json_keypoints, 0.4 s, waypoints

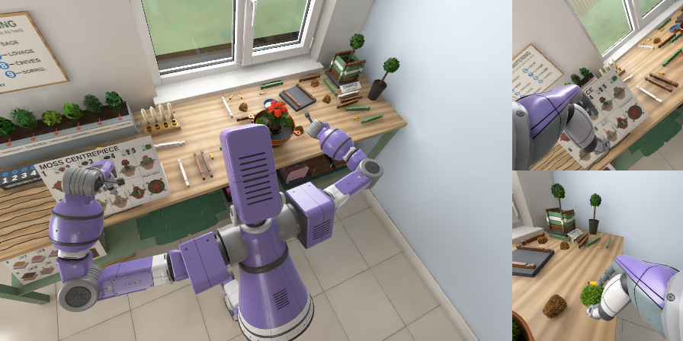R 503 -559 919, 44 -2 -90, -3 -100 1, 22, tips 16 21 124, 15 72 125, 7 45 66, -10 41 59. L 422 370 1134, 0 0 -100, -99 15 0, 33, tips 15 -14 124, 15 -80 125, 7 -44 74, -10 -40 66. Base. Camera -145 194 1947, 45 -30 -84, -43 -90 9
{"right": {"points": [449.5, -556.9, 1026.2, 503.1, -538.0, 918.4, 502.0, -580.3, 918.8], "thumb": [15.6, 21.0, 124.5], "index": [14.8, 72.2, 125.3], "middle": [6.6, 44.5, 66.3], "ring": [-10.0, 41.4, 59.1]}, "left": {"points": [421.9, 369.3, 1253.7, 396.0, 373.8, 1133.6, 448.3, 365.8, 1133.7], "thumb": [14.8, -13.8, 124.2], "index": [14.7, -79.8, 125.4], "middle": [6.6, -43.7, 74.4], "ring": [-9.9, -40.4, 65.9]}, "base": [0.0, 0.0, 0.000]}

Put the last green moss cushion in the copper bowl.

{"right": {"points": [436.9, -453.3, 1093.1, 484.0, -426.8, 985.1, 490.9, -453.4, 985.1], "thumb": [16.0, 26.1, 123.9], "index": [15.4, 66.8, 124.4], "middle": [6.6, 44.6, 66.3], "ring": [-10.0, 41.5, 59.0]}, "left": {"points": [421.9, 369.4, 1253.7, 395.9, 373.9, 1133.6, 448.4, 365.9, 1133.7], "thumb": [14.9, -13.7, 124.2], "index": [14.7, -79.9, 125.4], "middle": [6.6, -43.7, 73.7], "ring": [-9.9, -40.2, 65.4]}, "base": [0.0, -0.1, 0.000]}
